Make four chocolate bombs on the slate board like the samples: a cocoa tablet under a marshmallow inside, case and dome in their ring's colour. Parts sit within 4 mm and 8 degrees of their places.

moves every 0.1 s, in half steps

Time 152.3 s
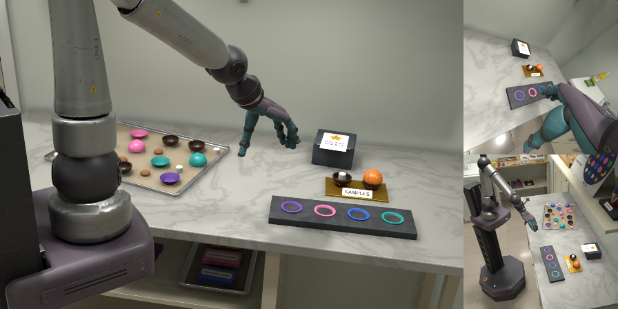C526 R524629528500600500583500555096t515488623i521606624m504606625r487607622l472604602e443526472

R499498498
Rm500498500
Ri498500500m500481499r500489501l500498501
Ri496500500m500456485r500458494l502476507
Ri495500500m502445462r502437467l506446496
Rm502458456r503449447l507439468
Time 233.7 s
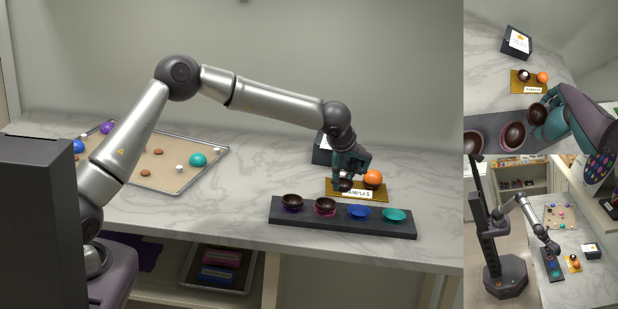C526 R580665554499600500569500572031t515514624i515575626m507545563r490542556l478541551e478592525

R562534449t502513499r500501499
R538536467
R516526484502502499500
hold
hold
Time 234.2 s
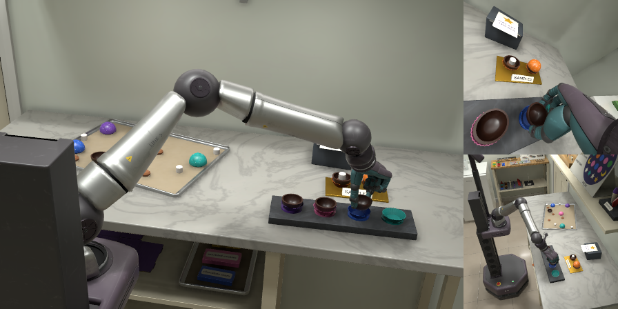C526 R589672547500600500571500571031t516514625i515575626m507545563r490543556l478541551e487597522

hold
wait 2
R496498499
R494498500
hold
hold
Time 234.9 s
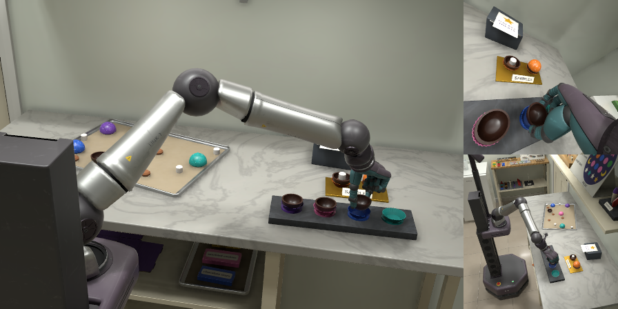C526 R588672547500600500571500571031t516514625i515575626m507545563r490543556l478541551e486597522

hold
R497508497
R499518496
R499524496e504514507
R499520498
R497512499
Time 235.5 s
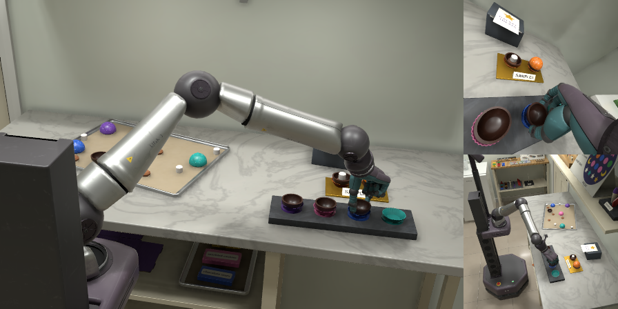C526 R589675547500600500571500571031t516514625i515575626m507545563r490543556l478541551e487599523

hold
hold
hold
Rt500510499i501490499
R497496499t500503500i500497500
R497492499t500499500i500501500
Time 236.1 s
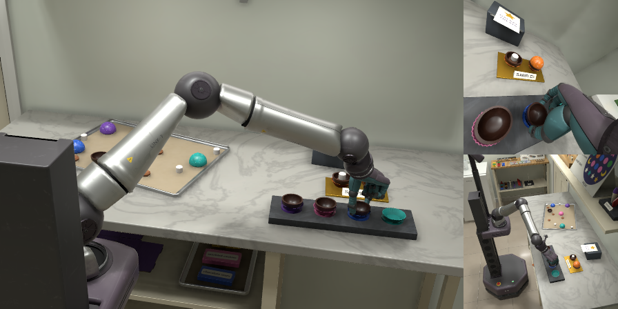C526 R588676547500600500571500571032t516514625i515576626m507545563r490543556l478541551e487599523

R497490499t500497500i500503500
R497480499t500495500i500505500
R494470500t500492500i500510500m500499505r500500503l500500503
R473460508t500495500i500508500m500498507r500499503l500499503
R445460519500498500500t500499500i500504500m500498508r500498507l501498506
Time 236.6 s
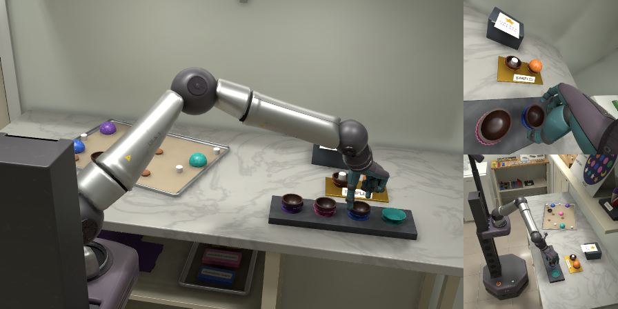C526 R587672547500600500571500571043t516506625i515585626m507544567r490542558l478541553e485597523

R412464532500496500500m500500506r500499503l500499504
R389470539500494500500m500501504l500500503
R375476544500494500500r500500502l500500502e401438512
R370482547500494500500t499500500
R370488547498494501500m500500501l500500502
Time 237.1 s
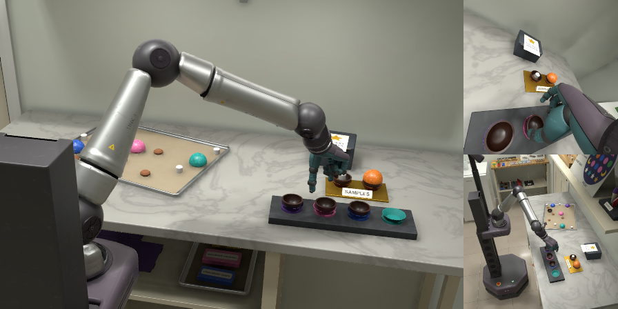C526 R562666557500600501568499574042t515508625i515586626m507544573r490541563l478540558e466583525

R370490547499494503500r500500502l500500501
R371492545499494503500
R371492545500492500500r500500502l501499501e410460482
R372496547500492500500r500499501
R370498547r500499501
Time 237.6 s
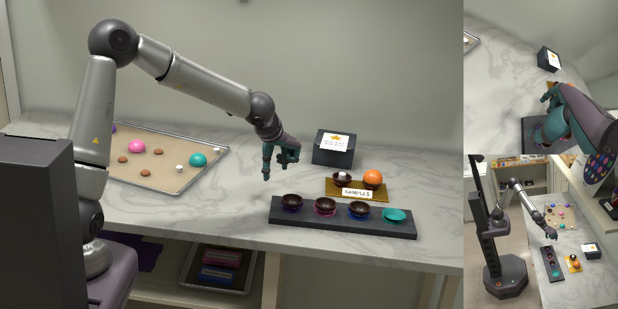C526 R533664568500600500564500577042t515508625i515586626m507544574r490540566l479539560e445573521

R372498547500494500500
R372498547500494500500
R374500546500492500500e426484473
R372502547
R372504547499494503500
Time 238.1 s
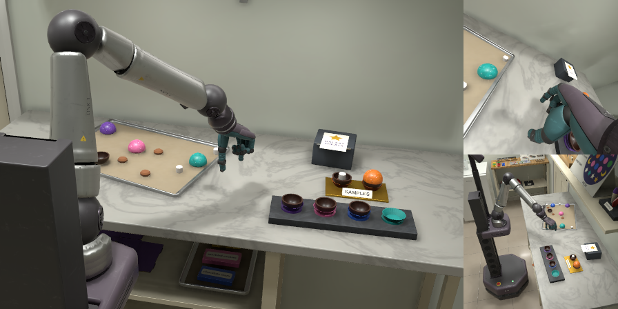C526 R505665578500600500561499580042t515508625i515586626m507544574r490540566l479539560e428568514

R372504547501494502500
R374504546500494500500
R372504547500492500500e424506491
R372506547
R372506547500494500500
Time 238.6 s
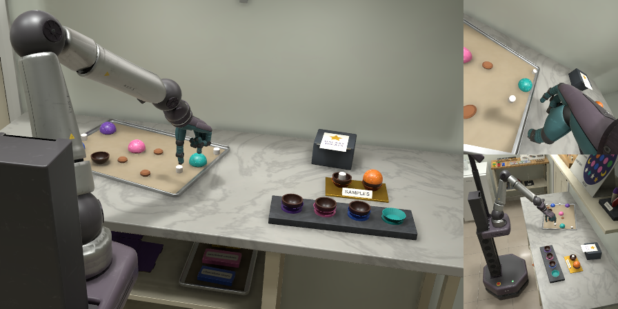C526 R476666589500600500557500582042t515508625i515586626m507544574r490540566l479539560e412568511

R373508544500494500500
R373508544500492500500
R374510546501492502500
R375510548501494502500e416540499
R374512546500494500500e414546500
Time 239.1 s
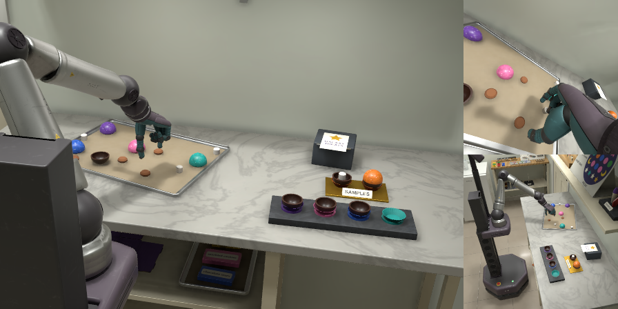C526 R451668599500600500553500585042t515508625i515586626m507544574r490540566l479539560e394574510

R374514546500494500500e416550499
R374514546500494500500e422552499
R378518545501494502500e429554499
R384520543501494502500e435554501
R394524537501494502500
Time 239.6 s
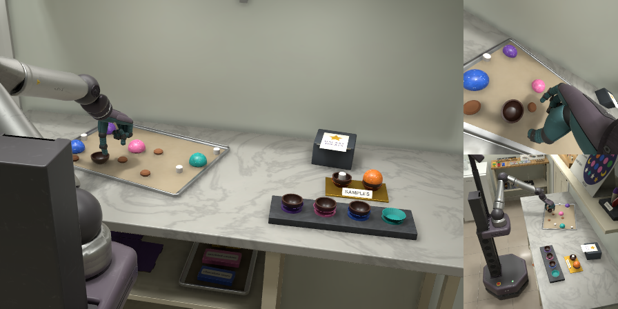C526 R421672610500600500549500587042t515508625i515586626m507544574r490540566l479539560e377586510

R419528528
R447532519
R475522508500498500500
R492510502
hold
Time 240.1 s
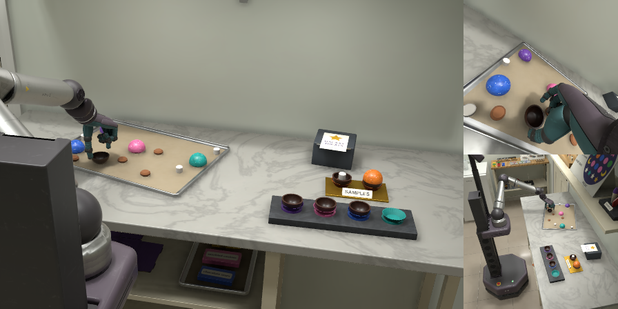C526 R411677613500600500547500588042t515508625i515586626m507544574r490540566l479539560e371593511

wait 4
R503500497
R505500496
hold
hold
hold
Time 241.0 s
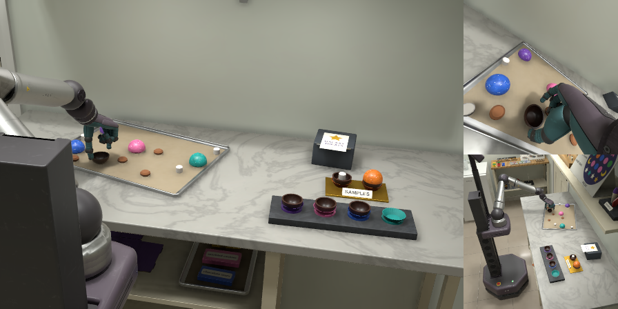C526 R412677613500600500547500588042t515508625i515586626m507544574r490540566l479539560e371592511

R501508497
R501518497
R501522497
R501516497
R501508497
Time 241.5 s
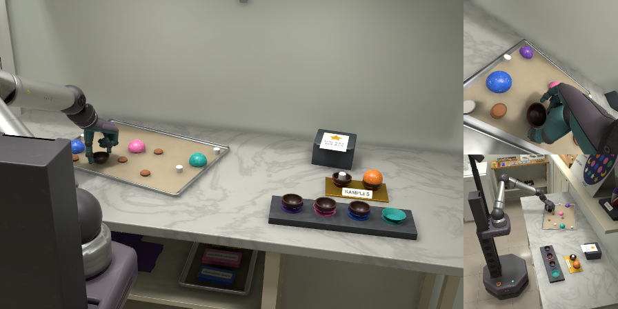C526 R412681613500600500547500588042t515508625i515586626m507544574r490540566l479539560e371593512

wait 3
Rt500503500i500497500
hold
hold
Rt500503500i500497500
Rt500503500i500497500
Ri500496500
Rt500503500i500495500
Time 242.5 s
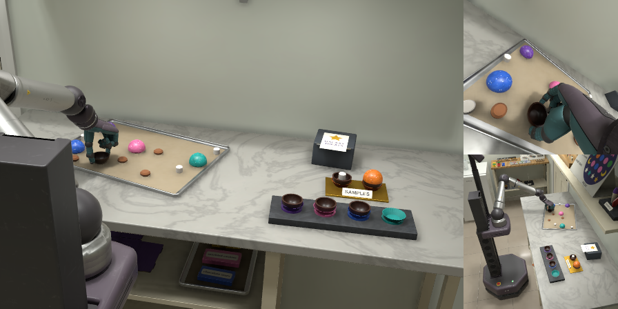C526 R412681613500600500547500588034t515513625i515580626m507544574r490540566l479539560e371593512

Rt500503500i500495500
Rt500504500i500494500
Rt500503499i500496499
Rt501508499i501492498m500500498r500501498l500501498
Rt501513498i501488497m500500497r500500497l501500497
R503486497m500500497
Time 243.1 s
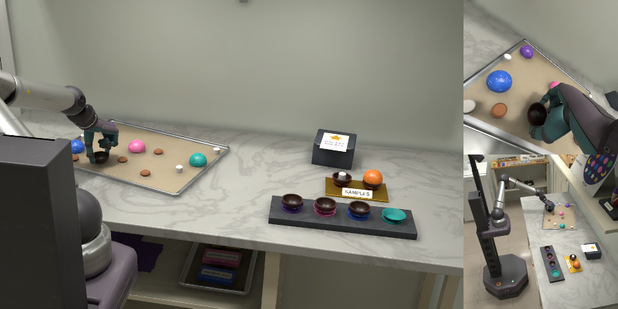C526 R412681613500600500547500588031t515514624i515576625m507544572r490541564l479539558e371593512

R507466496t501514498i501488498m500500497r500500497l501500497
R528452489m500500497r500500497
R564452476500502500500m500500497l500500498e530464488
R600462464500504500500t501512499m500500497r499500497l500500498e547454496
R622470455500506500500e561448500
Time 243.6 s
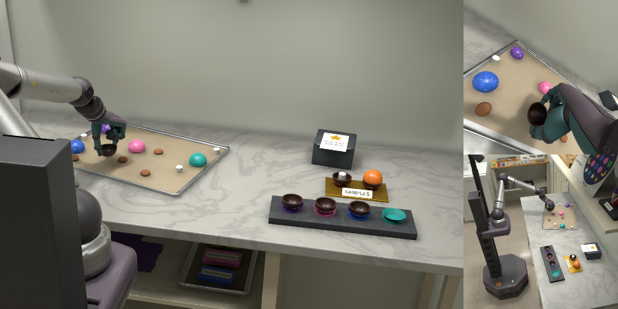C526 R418674611500600500547500588030t515515624i515576625m507544568r491540561l479539555e376587510

R630476453500506500500m500500497r500501497l500501498e570446503
R632480452500506500500e575448504
R632484452500506500500t501513499m500500497r500501498l500501498
R632486452500508500500
R633486450500508500500
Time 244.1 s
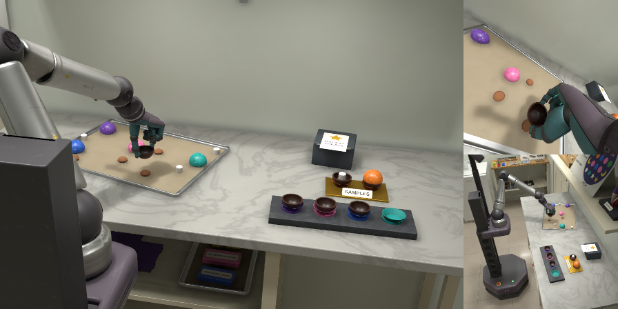C526 R449669600500600500552500585031t515514624i515576625m507544564r490541557l479541552e393576511

R633486450499508498500t501513498m500501499r500501499l500501499
R632486452500506500500e583472505
R632488452500506500500e582478506
R632490452500506500500r499502499e580482508
R634488452502508499500e578486509
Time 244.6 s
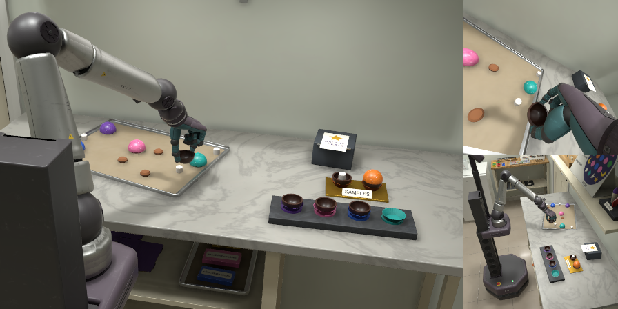C526 R478667590500600500556501583031t515515624i515576625m507545563r490542556l478542551e412569512

R634490452502508499500
R632490452502508499500
R632490452500508500500
R631492450500508500500
R631492450499506498500e570516530
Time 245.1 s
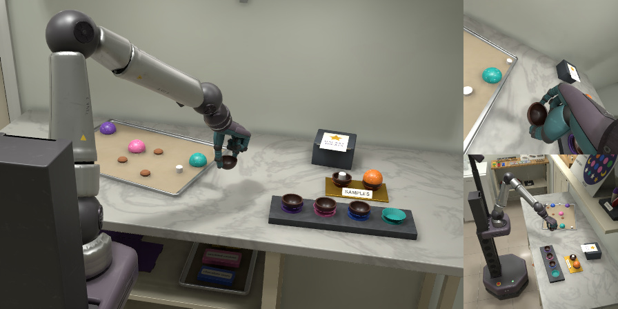C526 R508665580500600500561500579031t515515624i515576625m507545563r490543555l478542551e429569516

R631494450500506500500
R632494452500506500500
R632494452502508499500
R632494452502508499500
R631496450500508500500e586538525
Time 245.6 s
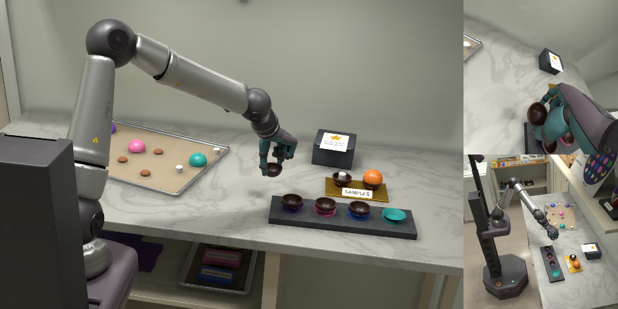C526 R537664570500600500565500576031t515515624i515576625m507545563r490543555l478542551e446574522

R631498450500508500500e590544526
R631500450e593550521
R630500453501506497500
R629502451501508497500
R630502453502508499500
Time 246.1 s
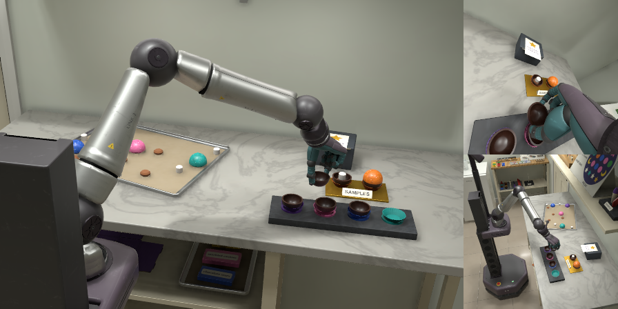C526 R563664560500600500568500573031t515515624i515576625m507545563r490543555l478542551e467585526

R631504450500508500500
R631508450500508500500
R629510451501508497500e609586472
R623514453501506497500e606594463
R616516457501506497500
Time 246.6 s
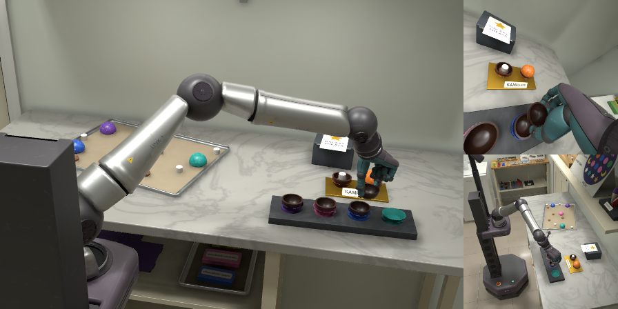C526 R595666549500600500573501568031t515515624i515576625m507545563r490543555l478542551e491602521

R596524466
R566530475502504499500
R536526487
R513514494
hold
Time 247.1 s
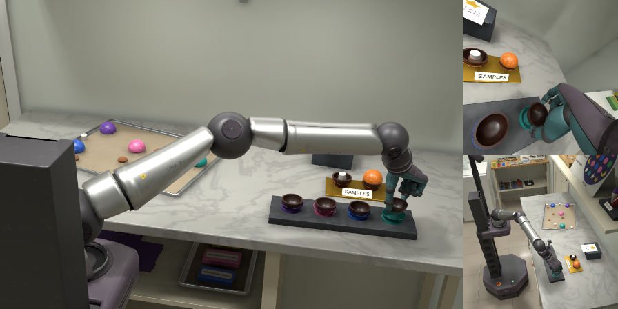C526 R610672544499600500575501567031t515515624i515576625m507545563r490543555l478542551e504617512

R499498498
hold
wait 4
R496496499
R494496500
hold
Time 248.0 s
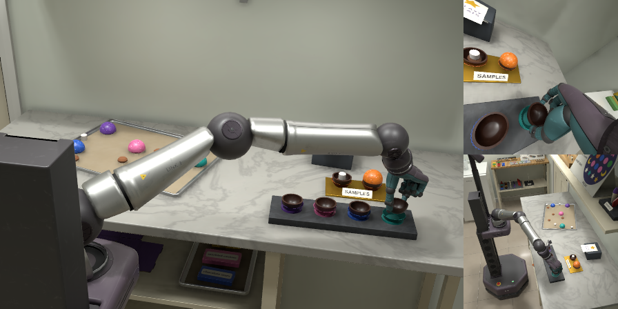C526 R610672544500600500575500567031t515515624i515576625m507545563r490543555l478542551e504617513

hold
hold
R495510497
R493520498
R493526498
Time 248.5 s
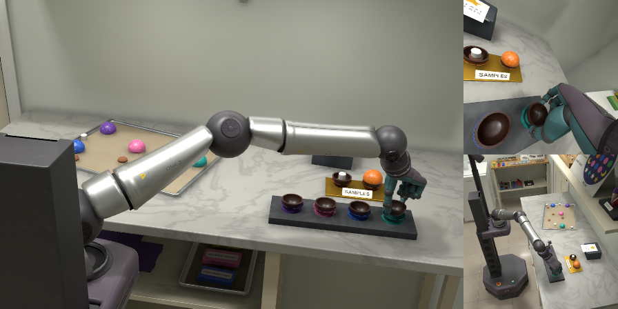C526 R609674544500600500575500567031t515515624i515576625m507545563r490543555l478542551e503616513

R496522499t500513499i502488499
R497514499
hold
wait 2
Rt500506499i500494499
R497496499t501500500i500499500
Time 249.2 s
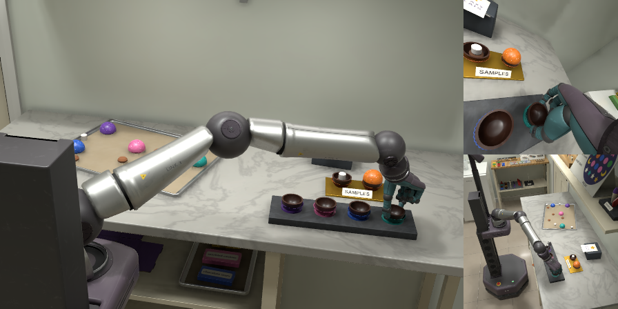C526 R609677544500600500575500567031t514515625i516576626m507545563r490543555l478542551e503617514

R497494499t500498500i500502500
R497490499t500496500i500504500
R497476499t500492500i500510500m500499503r500499502l500499501
R497466499m500500506r501496503l501497503
R497470497t501497500i500505500m500500506r500499505l501498505
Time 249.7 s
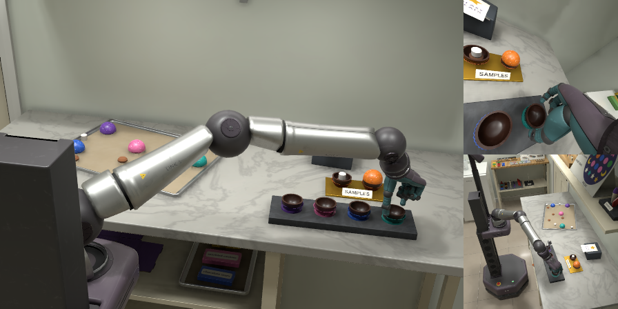C526 R609673544500600500575500567043t514507625i516585626m507544566r490542557l478540552e503616513

R497484497m500500506r500499504
Ri499500500m500499505r500500507
Rm500499504r500499505l500501503
Rm500500503
Rl500500501
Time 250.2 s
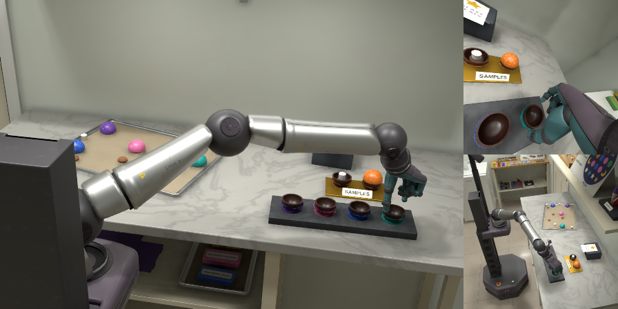C526 R609672544500600500575500567043t515507624i515587626m507543574r490540565l478540558e503615513

Rt500498500i500502500
Rt500492500i500509500
Rt500486500i500515499l501499501
Rt500484499i500516498r500500501
Rt500489498l500500502
Rl500500501
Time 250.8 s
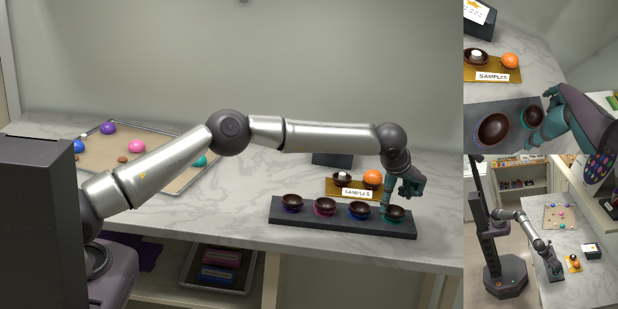C526 R609672544500600500575500567070t515490624i515605624m507544574r490540566l479539559e503615513

hold
Rt500499500
R496496499t500509501i500495502
R480488504t500516501i500489502
R458482513t500515498i500489501
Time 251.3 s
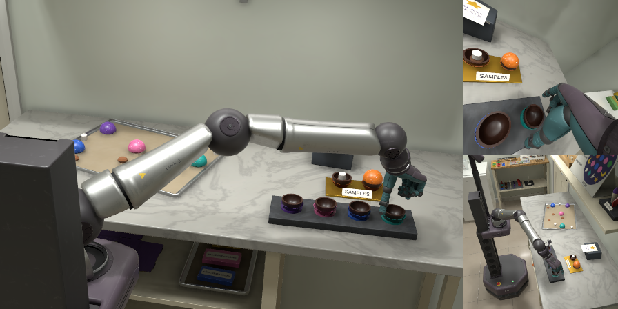C526 R608671544500600500575500567060t515497624i515600625m507544574r490540566l479539559e502614514

R426478523500502500500t500511493i500488497e432430551
R401482531t500511486i500490492e410418560
R383486535500504500500t501510485i501486482
R375490537t501511489i501489485
R372496538t501505495i502491491
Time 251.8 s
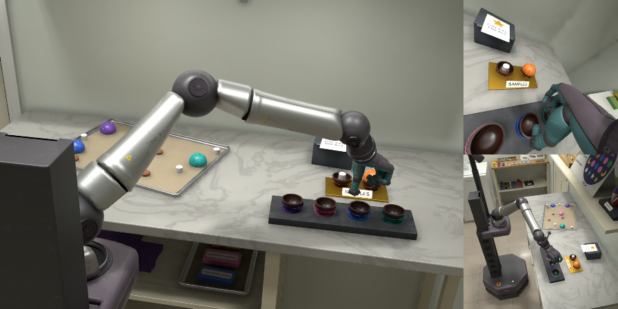C526 R588668551500600501576499565030t516516608i516578610m507544574r490540566l479539559e483597525

R370498539498502501500i500497498
R370502539498504501500t500501499e393442521
R370502539t500504499i500498499m500500499r500500499l500500499e394448517
R372506538t500502500i500499500m499500500r500500499l501500500e398454509
R372506538500502500500t500502500i500497500m500500499e402458502
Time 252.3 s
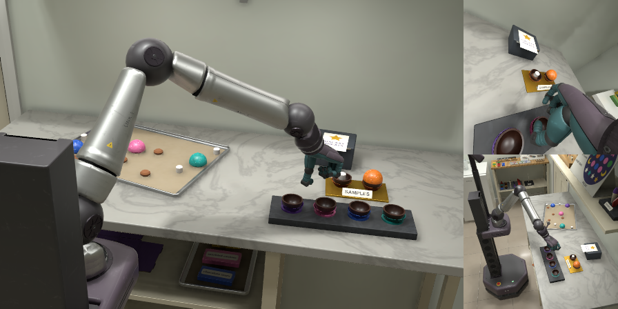C526 R562668559500600501577499564024t516520606i516574607m507544574r490540566l478539559e460583528

R372508538t500499500i500500501m500500501r500500501l500500501
R372510540499504503500t500501499i500497499m500500499r500501500l500501500
R372512540t500499500i500501500m500500501r500500501l500500501
R374512540
R374512540500502500500e405486492
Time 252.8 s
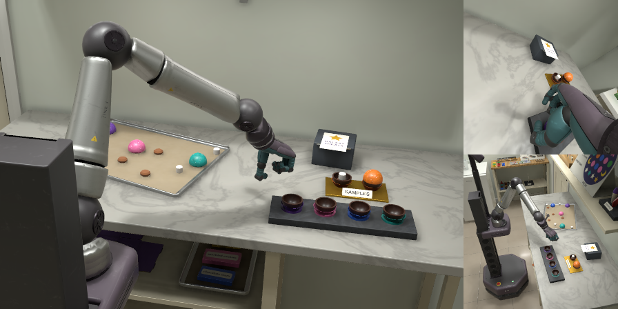C526 R531671569500600500579500562023t516520606i517573607m506544574r490540567l479539560e439575526

R374512540e402494495
R374514540500504500500r500500499e399502498
R374514540e397506499
R374516540500504500500
R374516540
